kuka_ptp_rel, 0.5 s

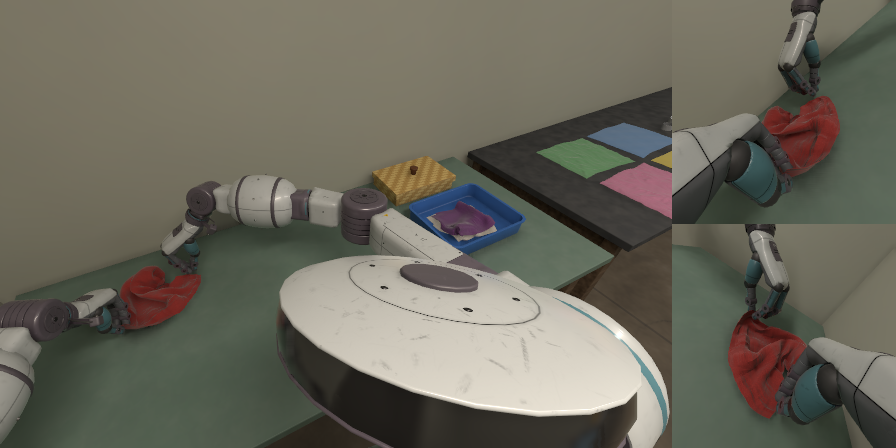R joints 120 8 -83 55 101 -58 -33, 918 175 48, 1 1 -100, 27 96 2, 0, tips 19 50 153, 28 64 155, 6 61 154. L joints 121 68 -89 97 83 -49 7, 817 386 50, 3 -1 -100, -91 41 -3, 0, tips 23 -50 151, 31 -70 154, 6 -69 153. Torso joints 281. Base. Camera 83 150 773, 64 -40 -65, -57 -82 -5

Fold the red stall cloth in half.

R: PTP_REL {A1 0.15, A2 -0.04, A3 0.14, A4 -0.07, A5 0.02, A6 -0.22, A7 0.04}
R: GRIP(0.6)
R: SET_thumb({thumb_x -0.4, thumb_y 1.7, thumb_z -0.4})
R: SET_index({index_x 0.1, index_y -1.2, index_z -0.3})
R: SET_middle({middle_x 0.5, middle_y -0.6, middle_z 0.0})
L: PTP_REL {A1 0.14, A2 -0.08, A3 0.18, A4 -0.01, A5 0.07, A6 -0.32, A7 0.05}
